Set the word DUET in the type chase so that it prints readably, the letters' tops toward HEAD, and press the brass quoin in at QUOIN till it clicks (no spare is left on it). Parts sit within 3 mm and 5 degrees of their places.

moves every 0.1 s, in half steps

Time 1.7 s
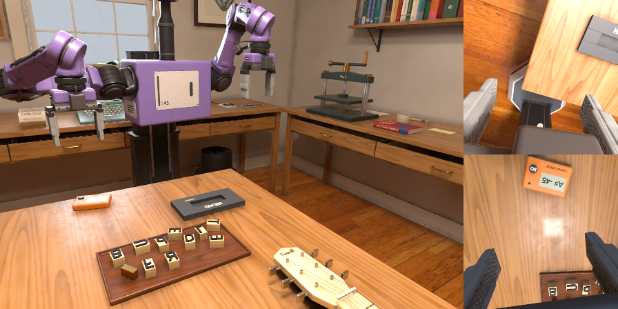C518 R406559441500600500578500563094e340527488 L524536501500600500422500437094e509469583

hold
B501500505
B503500516
B507500533
R506500500 L504502502 B510500550
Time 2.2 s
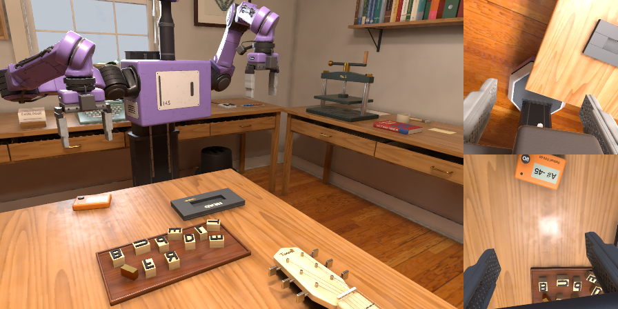C518 R415559439501600500574500567094e345527483 L529535506500600500426500433094e510469585

L507502502 B512501563
R508500500 B514501572
B515501575
B515501575
B514501570
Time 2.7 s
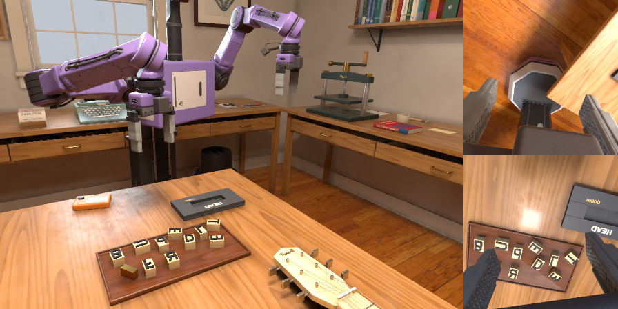C518 R460559436500600500555500583094e379527462 L553536529500600500445500417094e514469601

B512501561
B510501548
R497498500 B507500533
R494498500 B503500515
R493500498 L496498496
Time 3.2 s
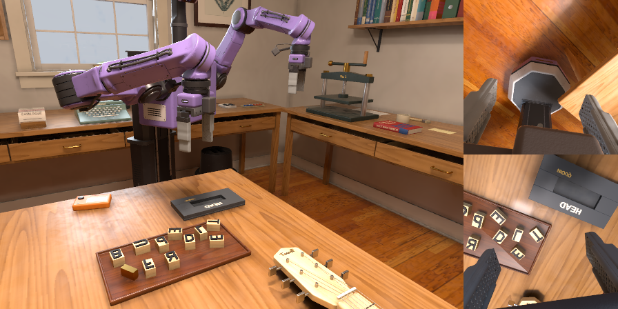C518 R482559438500600500544500590094e402527452 L563536542500600500456500410094e515469610

L494498497
hold
hold
hold
hold
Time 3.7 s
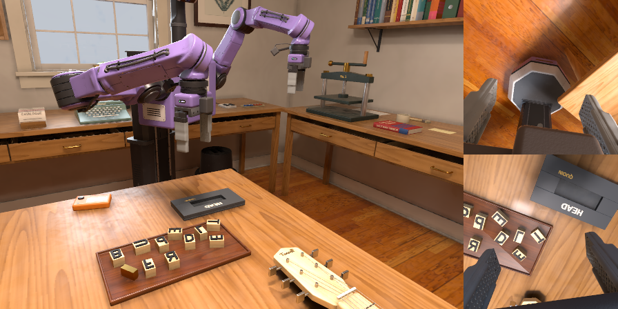C518 R481559438500600500545500590094e401527453 L563536542500600500456500410094e514469610

hold
R504510496500490500500
R510522490500476500490
R517540484500450500500
R523554478500426500490
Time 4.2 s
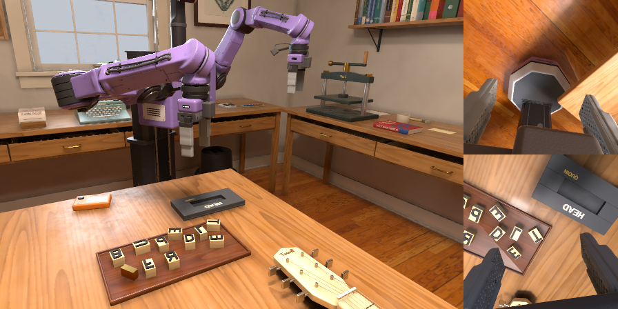C518 R482562437500600500530500595074e402527452 L562536542500600500456500410094e514469610

R528566474500398500500
R529572473499378499489
R529574473499366499500
R528574474499362499490
R526574475500360500500
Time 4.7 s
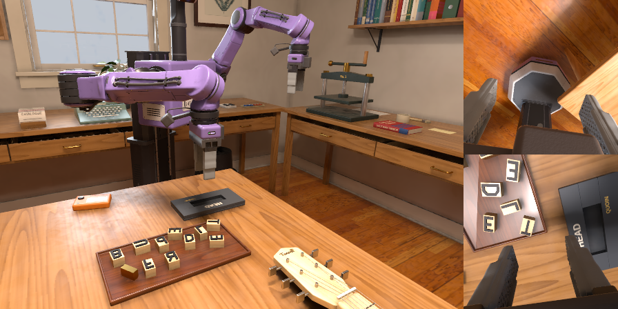C518 R488577431500600500449500586053e406526451 L562536542500600500456500410094e514469610

R525574477500362500491
R522576479499366499500
R520578481499376499495
R516576485500394497500
R513572488500414500500
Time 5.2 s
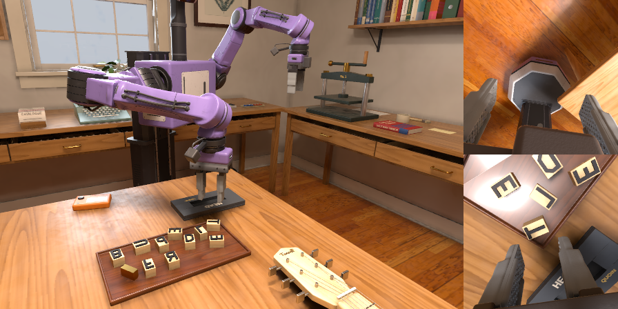C518 R492590428499600500403499524040e412524450 L562536542500600500456500410094e514469610

R509558492499444499500
R504544496
hold
R500512500
hold
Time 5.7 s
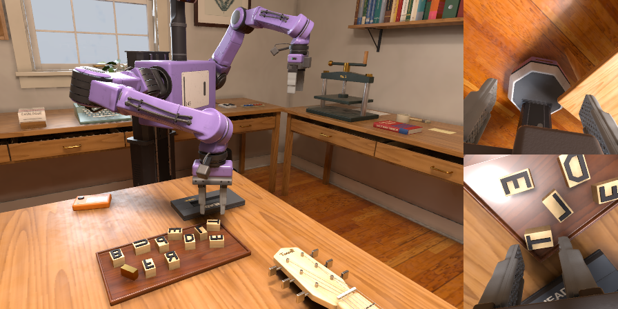C518 R493599427500600500400500499040e414525449 L562536542500600500456500410094e514469610

hold
hold
R500508500
R500520500
R503534500
R503544500
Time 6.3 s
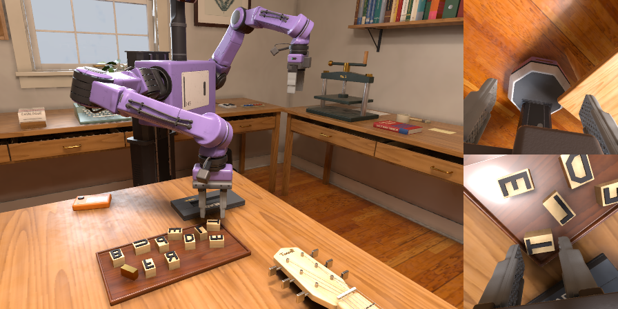C518 R493602427500600499400500499040e415525449 L562536542500600500456500410094e514469610

R503542500
R500534500
hold
hold
hold
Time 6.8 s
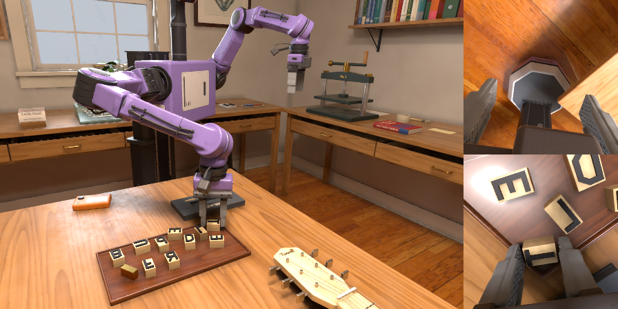C518 R493608427500600500400500500040e417526449 L562536542500600500456500410094e514469610

R500500500500500500460
hold
hold
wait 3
R499490501
R500476503500502500500
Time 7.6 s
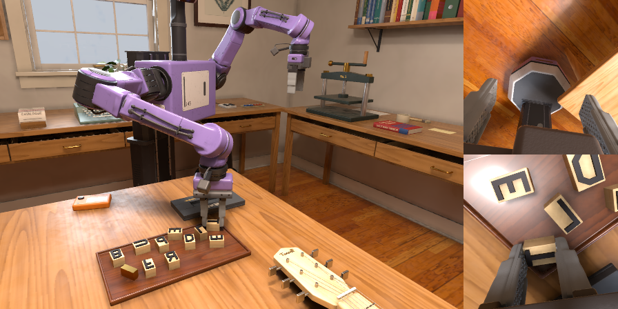C518 R493607427500600500400500500033e417526449 L562536542500600500456500410094e514469610

R500450508501506501500
R501430521503514500500
R503424555506540503500
R504434595508570506500
R506456626510596510500
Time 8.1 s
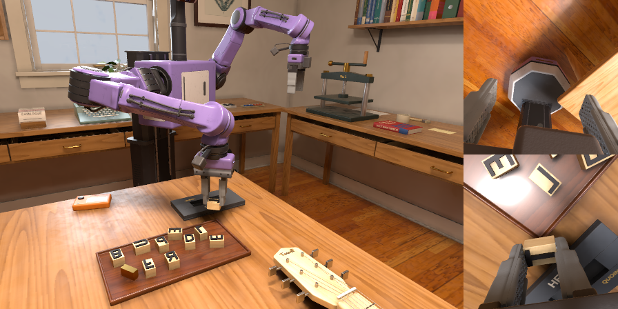C518 R494595436499600502403499523033e413524450 L562536542500600500456500410094e514469610

R507476639511612514500
R506498637509610516500
R505512627509600516500
R504524606507578513500
R503532582504558510500
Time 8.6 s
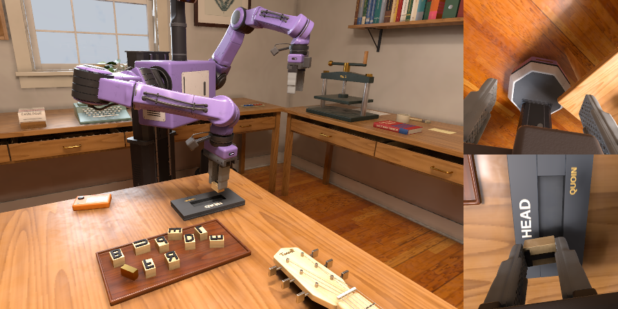C518 R495595460494599510439488578033e416523449 L562536542500600500456500410094e514469610

R503534552504536507500
R502530528503518503500
R500520511
hold
hold
